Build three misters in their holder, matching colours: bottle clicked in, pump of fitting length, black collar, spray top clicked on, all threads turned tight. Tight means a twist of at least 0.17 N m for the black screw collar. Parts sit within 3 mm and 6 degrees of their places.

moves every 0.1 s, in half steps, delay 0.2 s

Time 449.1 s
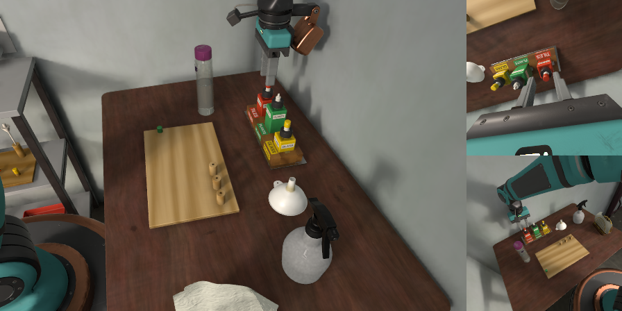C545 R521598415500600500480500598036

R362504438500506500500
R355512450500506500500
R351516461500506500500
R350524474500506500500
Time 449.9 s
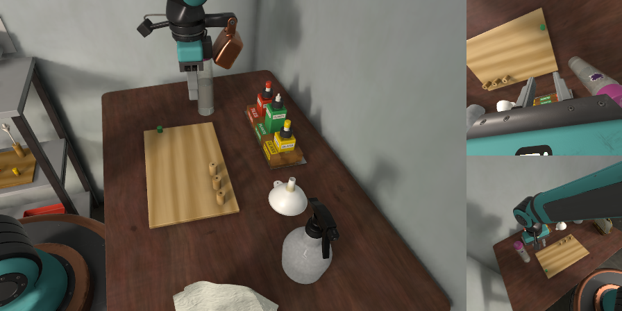C545 R476600399501600500486500599036

R434578508
R465564504
R484546502
R494524499
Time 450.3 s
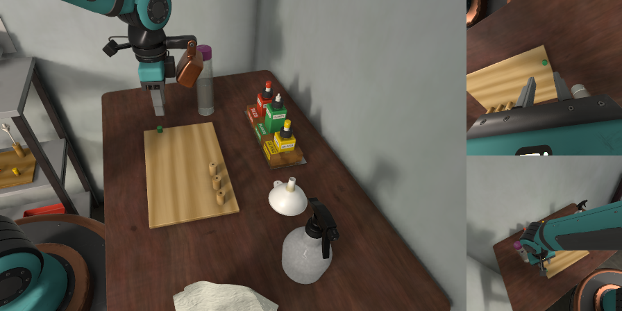C545 R458613400501600499488501599036

hold
hold
hold
R500512500
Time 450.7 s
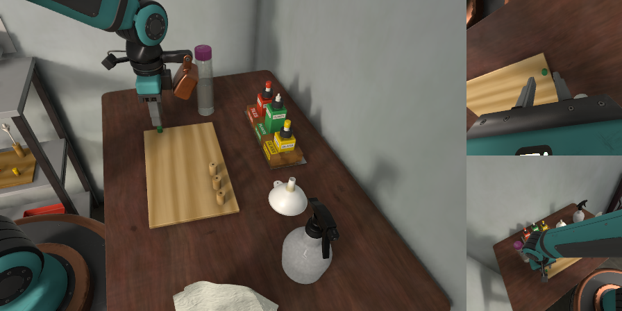C545 R456619400500600499488501599036

R500526500
R498538500
R498542498
R498536498
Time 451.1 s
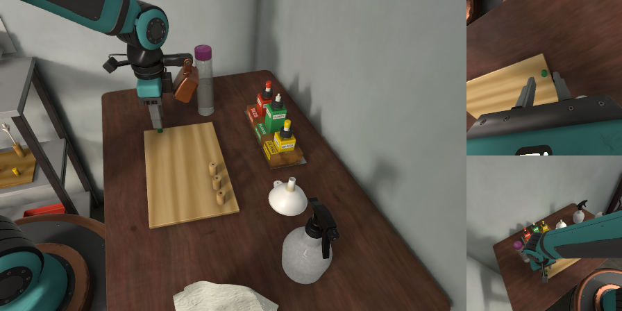C545 R456622400500600500488500599036

R498524498
R500512500
hold
hold
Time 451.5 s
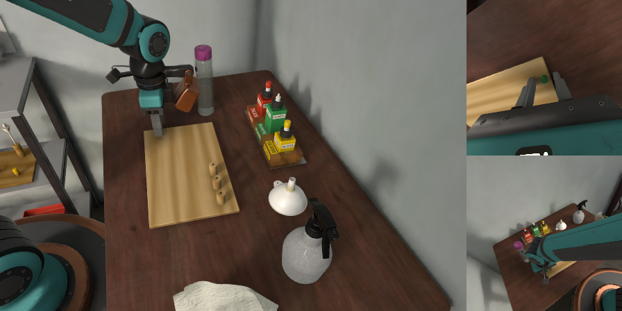C545 R456628400500600500488500599036

hold
hold
R498498498502500500464
hold
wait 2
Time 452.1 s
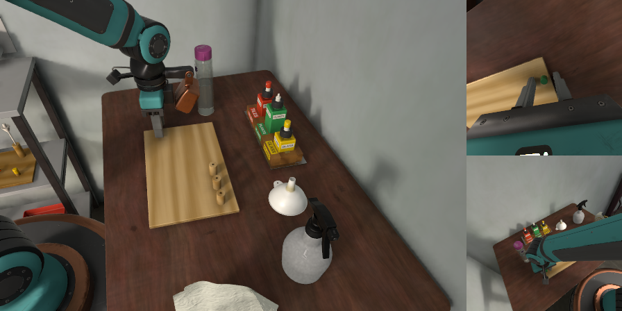C545 R456628400500600500488500599036

hold
hold
R500490500
R500476498
R515458494
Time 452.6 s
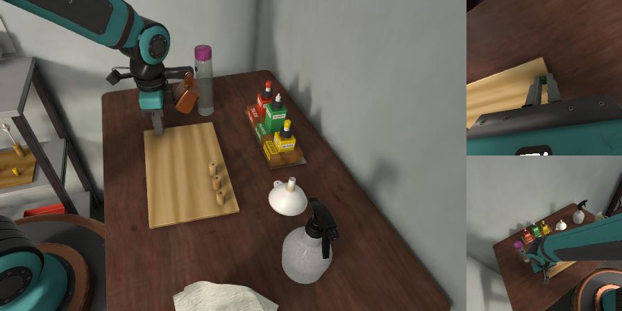C545 R456628400500600500488500599012

R540438483
R570428474500498500500
R595426467498496500500
R613430467
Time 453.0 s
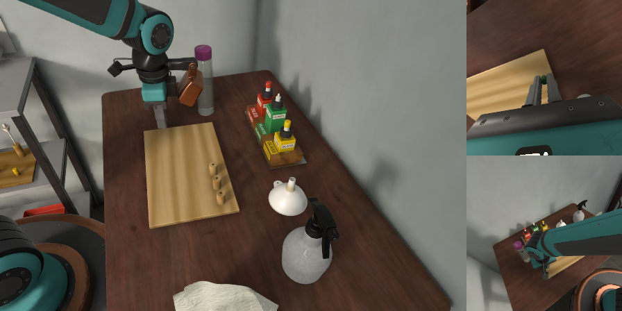C545 R460621399500600501488499599012

R623436471498496498500
R628440479500494498500
R631442486500494498500
R632442495498494500500
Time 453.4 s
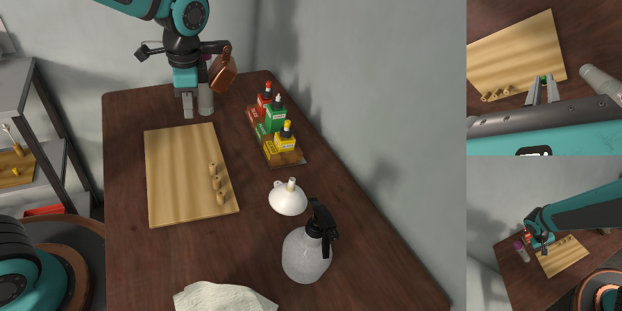C545 R479609394500600500486500599012

R633444503498494500500
R632448512
R630452521500496498500
R621462526500496498500
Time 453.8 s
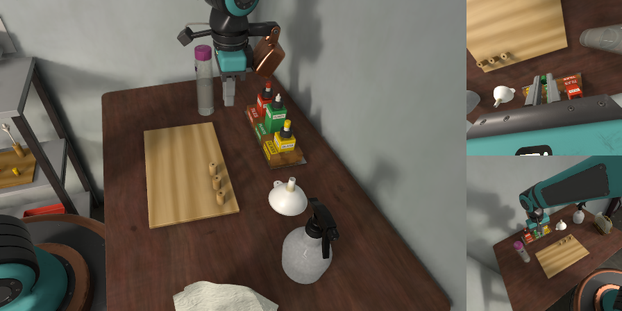C545 R502600393499600500482500598012

R607474528
R581490524
R552504516
R527510509
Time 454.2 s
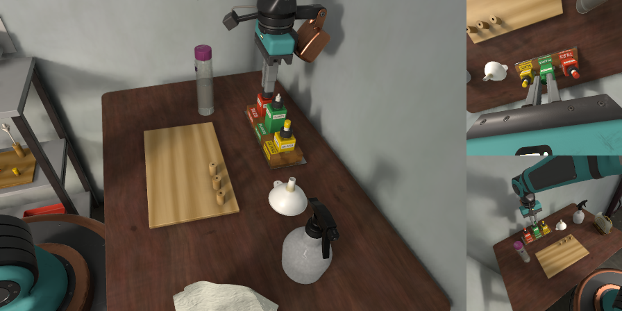C545 R522594398499600500480500598012

hold
hold
hold
R498498500
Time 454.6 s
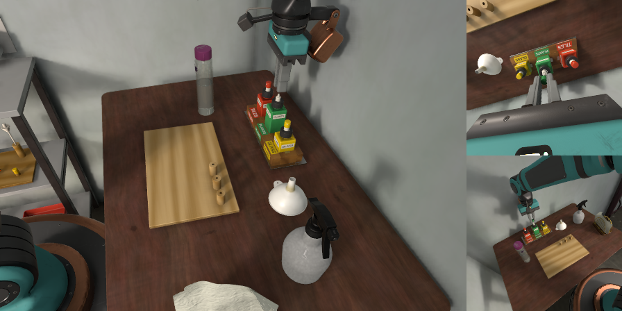C545 R527595400500600500480500598012

hold
R498500500
R498504500
R498510500
R498514500
R498516500
